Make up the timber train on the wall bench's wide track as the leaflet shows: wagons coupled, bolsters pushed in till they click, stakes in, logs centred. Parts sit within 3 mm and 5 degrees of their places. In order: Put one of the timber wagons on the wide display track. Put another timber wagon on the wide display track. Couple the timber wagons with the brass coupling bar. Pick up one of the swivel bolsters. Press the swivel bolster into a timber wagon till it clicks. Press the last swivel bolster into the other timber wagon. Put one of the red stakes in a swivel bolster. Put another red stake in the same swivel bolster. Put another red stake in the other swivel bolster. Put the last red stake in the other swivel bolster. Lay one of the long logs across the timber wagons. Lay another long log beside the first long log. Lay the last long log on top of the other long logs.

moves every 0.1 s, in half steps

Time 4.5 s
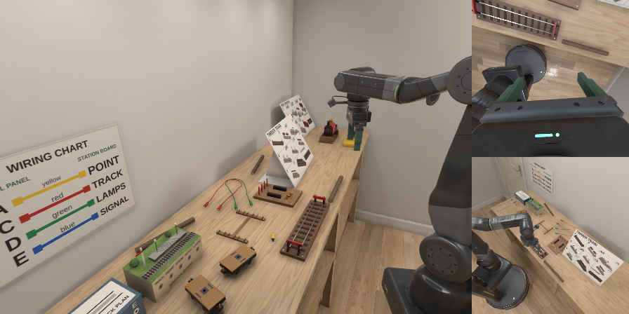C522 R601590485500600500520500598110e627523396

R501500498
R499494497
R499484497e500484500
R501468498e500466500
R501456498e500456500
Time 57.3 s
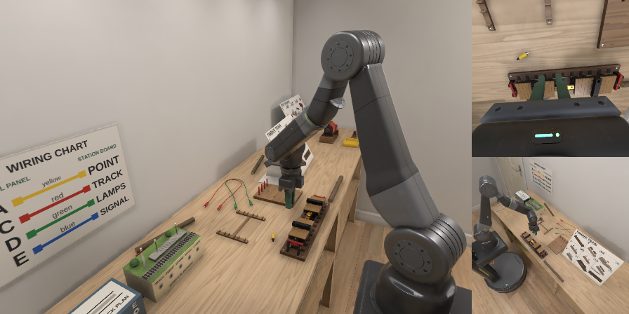C522 R539637464501600500551500586022e560509408

R465500594
R465500594
R463500593
R463500591
R465500592
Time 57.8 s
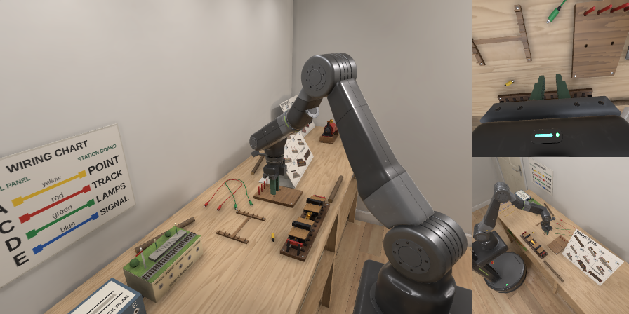C522 R528638491501600500551500586022e553521423

R465500592
R465502594
R465506592
R465514586
R468522576
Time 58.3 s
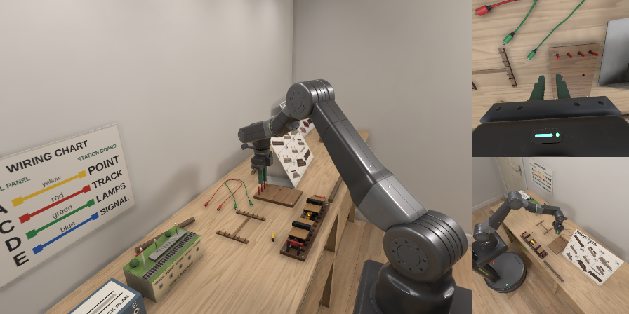C522 R519640516501600500551500586022e546538439

R481528547
R495528517
R500514500501500503500
R501502498
hold
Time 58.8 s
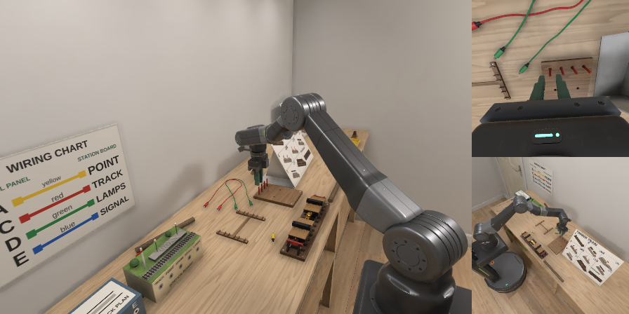C522 R516645523500600500551500586022e544546444

hold
R499508496
R499518496
R499530497
R501536498
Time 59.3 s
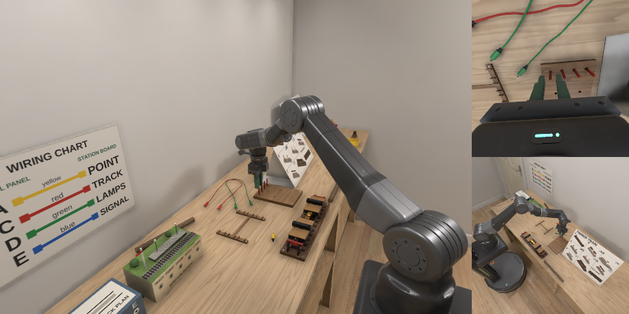C522 R516651523500600500551500586022e544548445

R501530496
R501518496
R501508498
R501502498
hold
R501498496500500500478
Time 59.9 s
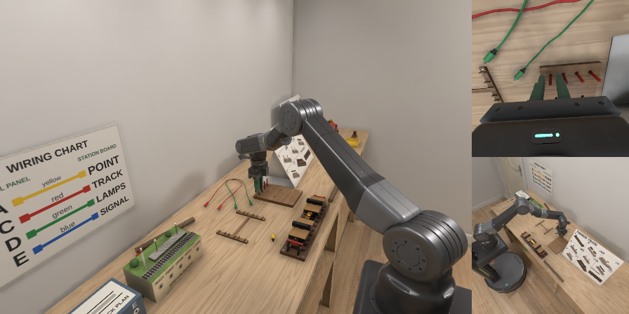C522 R516655523500600500551500586022e543551446

hold
hold
hold
hold
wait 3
R501480498
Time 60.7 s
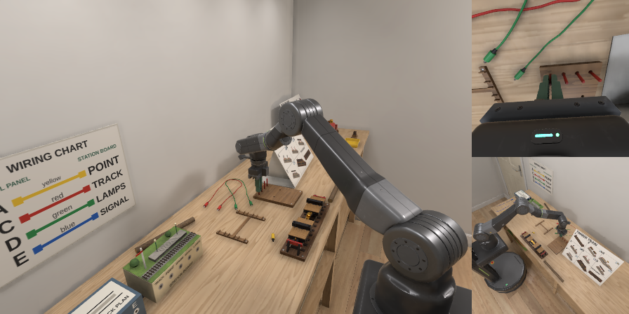C522 R516654523500600500551500586004e543551446

R502462492
R511450466
R520446435
R529452413
R533464401
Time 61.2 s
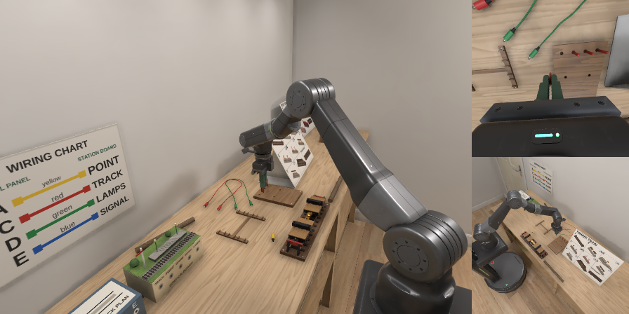C522 R521642508499600501551500586004e547535436

R532472397
R534474396
R534474396
R534476396
R534476396
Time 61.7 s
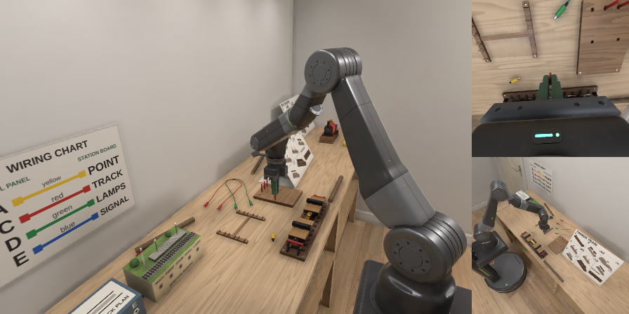C522 R530636480500600501551500586004e555516418

R534476396
R534476397
R534480397
R534488397
R531500407
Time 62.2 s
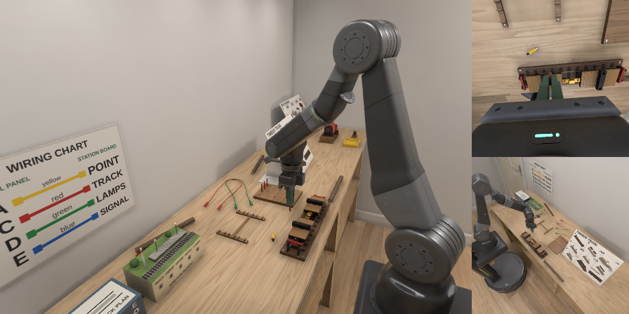C522 R539631453500600501551500586004e564504398

R519514439
R508526473
R502520494
hold
hold
hold
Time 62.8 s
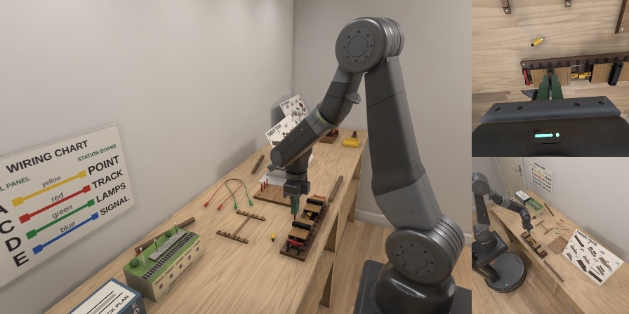C522 R541635447500600500551500586004e564503396

hold
hold
R501500498
R500500500
R500500500
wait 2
R501504496
R503508497
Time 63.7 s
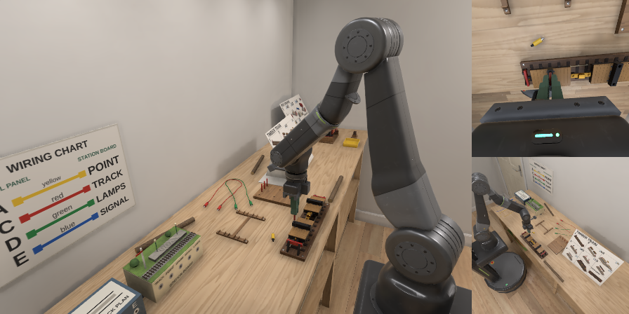C522 R541636447500600500551500586004e564503396

R503508499
R501508498
R501508498
R501510498
R500510500
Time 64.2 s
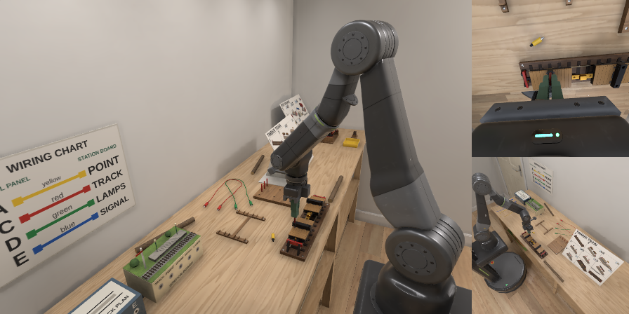C522 R541638447500600500551500586004e562504398

R500510500
hold
R501502498
hold
hold
R501498498500500500516
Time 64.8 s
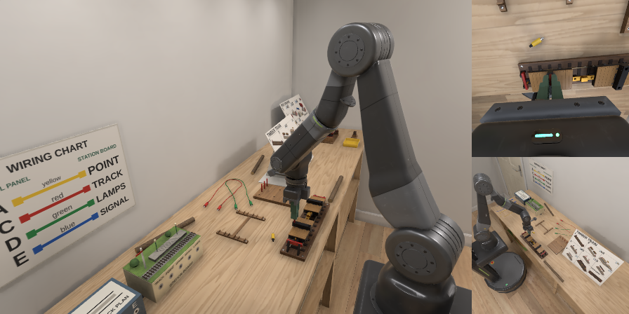C522 R541640447500600500551500586004e561505399

hold
hold
hold
hold
hold
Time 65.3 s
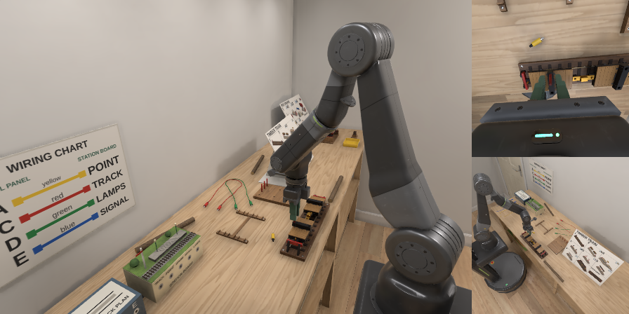C522 R541640447500600500551500586020e561505399

R501498498
R501484498
R501470503
R495456524
R487454548
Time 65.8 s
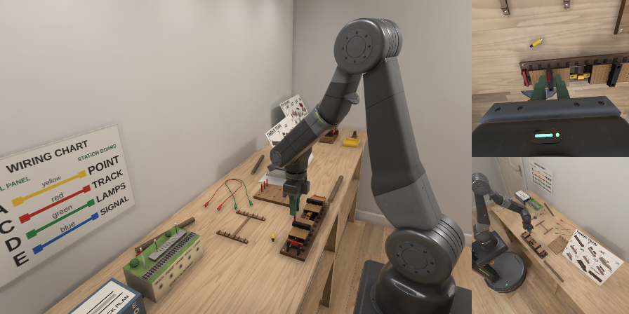C522 R540634449500600500551500586020e564503396

R481472574
R478494592
R475506601
R473510601
R474510599
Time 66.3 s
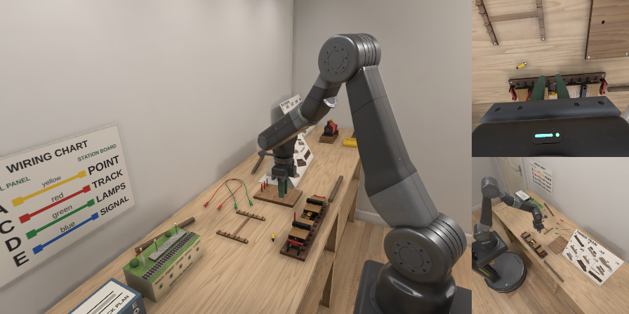C522 R534632474500600500551500586020e559510410

R476510597
R476510597
R476512597
R474510597
R476510597
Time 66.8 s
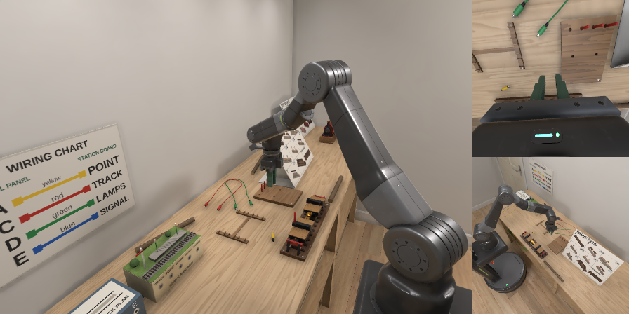C522 R527635501500600499551500586020e552525429

R474512597
R475516595
R477524589
R480532578
R487534548
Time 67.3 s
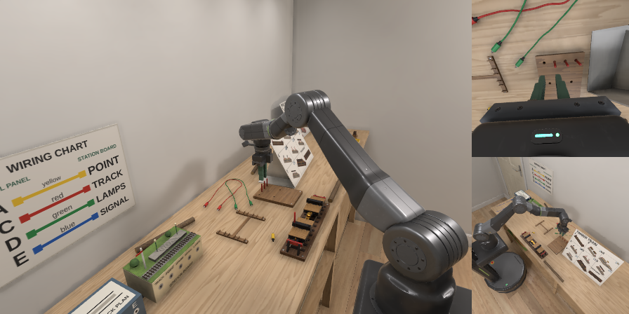C522 R520641527500600499551500586020e547547445

R497528518
R500514500
R501504496
hold
R501498498
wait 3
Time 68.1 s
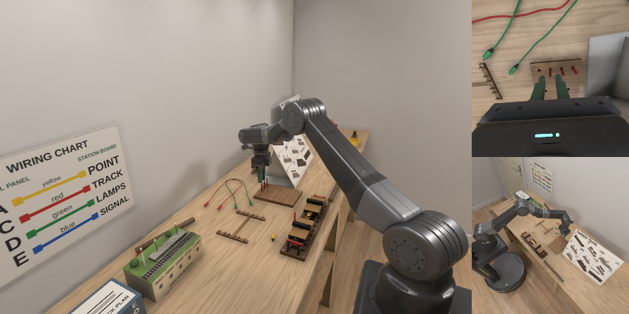C522 R520646529500600500551500586020e546551448

R501496496
hold
hold
hold
R501508498
R499518497
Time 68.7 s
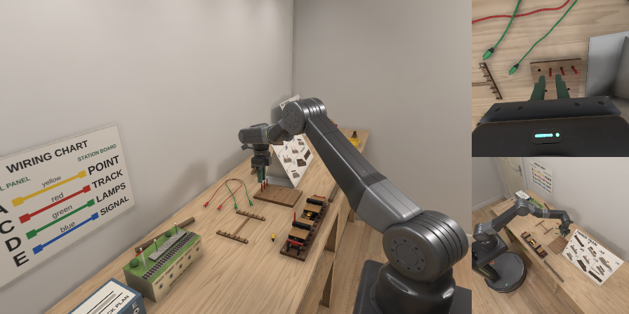C522 R520646529500600500551500586020e546551448

R499530497
R501534498
R501530498
R501520498
hold
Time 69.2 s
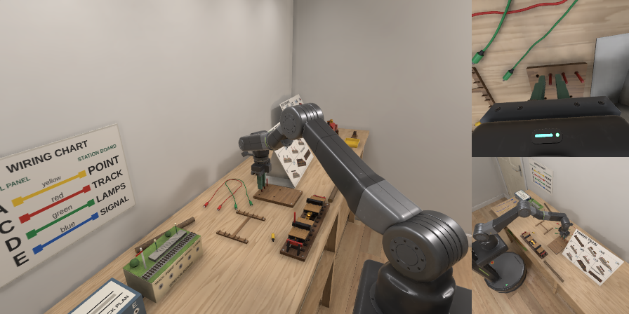C522 R520654529500600500551500586020e545555450

hold
R501498496500500500480
hold
R501498498
hold
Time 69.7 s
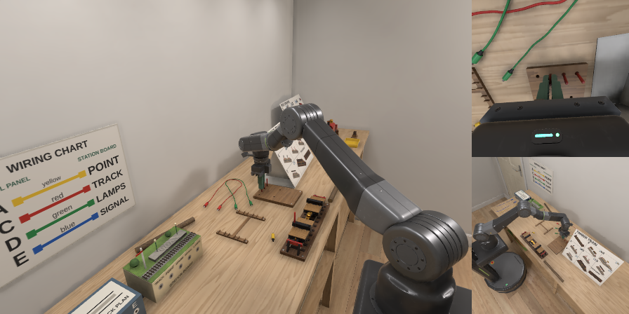C522 R520655529500600500551500586004e545555450

hold
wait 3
R501480498
R502462492
R514450462
R524450430
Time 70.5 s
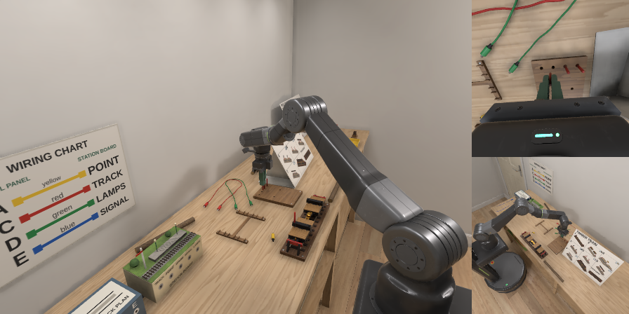C522 R521647524500600500551500586004e546549447

R533454408
R536466398
R536474396
R536476396
R539478395
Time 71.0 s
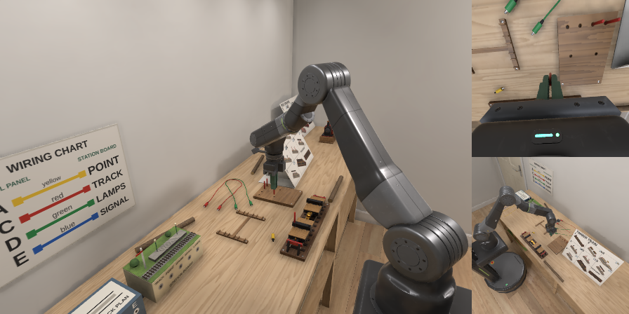C522 R531639497500600500551500586004e553525429

R539478395
R537478394
R537480394
R537480394
R539478395
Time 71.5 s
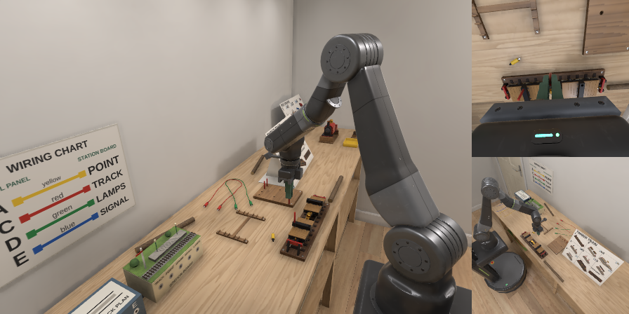C522 R541634469500600500551500586004e562509410

R539480395
R539484395
R536492398
R533500406
R521516438
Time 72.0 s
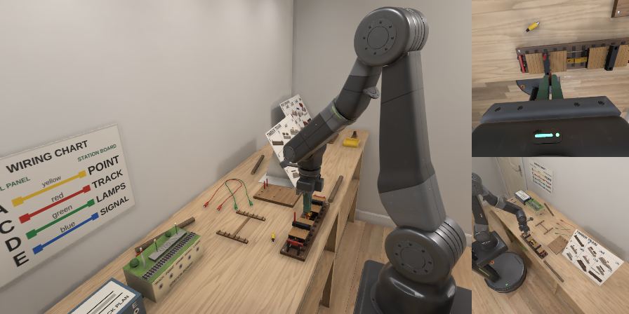C522 R551632442500600501551500586004e571500390

R511526472
R502520492
hold
hold
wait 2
R500500500
